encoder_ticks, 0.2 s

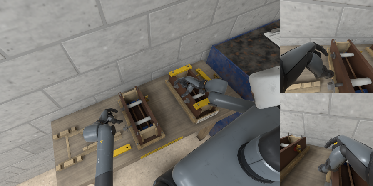R joints -24 48 -18 122 12 -22 65, 473 -246 161, 31 50 -81, 95 -21 23, 45, tips 17 4 124, 27 87 125, 6 44 75, -13 40 67. L joints 2 36 -22 109 46 -50 42, 540 151 142, -6 -63 -77, -99 -3 11, 36, tips 17 -10 123, 27 -82 125, 6 -44 75, -13 -40 66. Torso joints 824. Base. Camera 99 185 931, 52 -23 -82, -53 -84 -10
1774,2595,1845,3438,2179,1799,2782,45,17,4,124,27,87,125,6,44,75,-13,40,67,2076,2456,1802,3290,2573,1481,2531,36,17,-10,123,27,-82,125,6,-44,75,-13,-40,66,824,0,0,2048

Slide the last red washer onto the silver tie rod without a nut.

1675,2588,1927,3486,2123,1789,2775,45,17,4,124,27,88,125,6,44,75,-13,40,67,2001,2483,1819,3349,2585,1491,2518,36,17,-10,123,27,-82,125,6,-44,75,-13,-40,66,824,0,0,2048
